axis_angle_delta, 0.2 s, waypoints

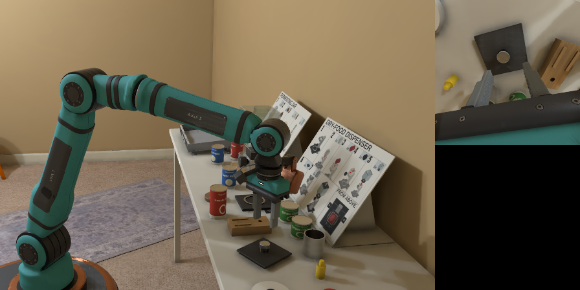R 496 -635 105, 1 0 -100, -11 99 0, 50. Camera -196 -1412 644, 54 78 -31, 83 -56 3

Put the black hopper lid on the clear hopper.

position: -0.4 -0.8 -3.5; rotation: -0.12 0.07 0.99 1.2
